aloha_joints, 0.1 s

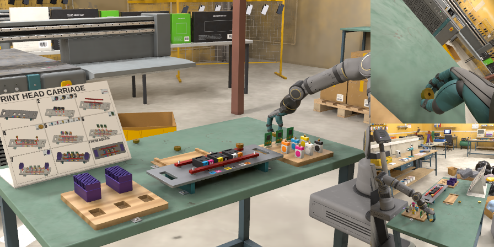R joints -127 -35 -126 99 -46 27 22, 576 -65 848, 0 0 -100, 100 0 0, 20, tips 13 22 104, 20 55 106, 5 54 106. Torso joints 428. Base. Camera -734 1276 1390, 79 -55 -26, -57 -82 -1
[-2.220, -0.608, -2.206, 1.723, -0.796, 0.467, 0.376, 0.24, 0.013, 0.022, 0.104, 0.020, 0.055, 0.106, 0.005, 0.054, 0.106, 0.428, 0.000, 0.000, 0.000]

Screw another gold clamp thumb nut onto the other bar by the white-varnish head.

[-2.102, -0.508, -2.050, 1.737, -0.689, 0.566, 0.320, 0.05, 0.013, 0.034, 0.102, 0.019, 0.049, 0.104, 0.006, 0.049, 0.104, 0.428, 0.000, 0.000, 0.000]
